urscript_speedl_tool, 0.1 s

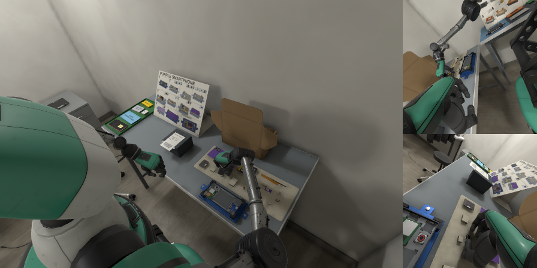R -2 752 544, -3 100 1, -64 -2 77, 9, tips 18 30 107, 18 64 108, 6 43 74, -10 40 66, -22 39 59. L -289 688 496, 13 99 -4, -95 13 27, 8, tips 17 -31 106, 18 -63 107, 6 -44 74, -10 -40 66, -21 -39 60. Base. Camera 760, -9 67 73, 99 14 0

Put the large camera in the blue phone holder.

speedl(in_tool([0.002, 0.000, 0.025, 0.00, 0.00, 0.00]), a=5) # right
rq_move(230) # right
set_thumb([0.000, 0.000, 0.000]) # right
set_index([0.000, 0.000, 0.000]) # right
set_middle([0.000, 0.000, 0.000]) # right
set_ring([0.000, 0.000, 0.000]) # right
set_little([0.000, 0.000, 0.000]) # right
speedl(in_tool([0.000, 0.000, 0.000, 0.00, 0.00, 0.00]), a=5) # left
rq_move(233) # left
set_thumb([0.000, 0.000, 0.000]) # left
set_index([0.000, 0.000, 0.000]) # left
set_middle([0.000, 0.000, 0.000]) # left
set_ring([0.000, 0.000, 0.000]) # left
set_little([0.000, 0.000, 0.000]) # left
set_base([0.000, 0.000, 0.00])
